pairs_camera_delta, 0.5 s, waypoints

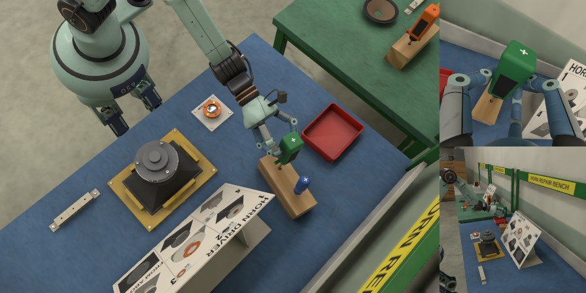R 160 10 920, 56 83 3, -82 55 -17, 31, tips 0 -38 146, 8 14 141, -7 14 140. Base. Camera 1909, 1 -39 -92

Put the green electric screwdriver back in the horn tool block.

position x=+0 y=+16 z=+38 rotation rx=-0.4 ry=-0.2 rz=+0.2 grip=-14 thumb thumb_x=+0 thumb_y=+3 thumb_z=+0 index index_x=+0 index_y=-2 index_z=+0 middle middle_x=+1 middle_y=-2 middle_z=-1 | base forward=+0 left=+0 turn_left=+0.0
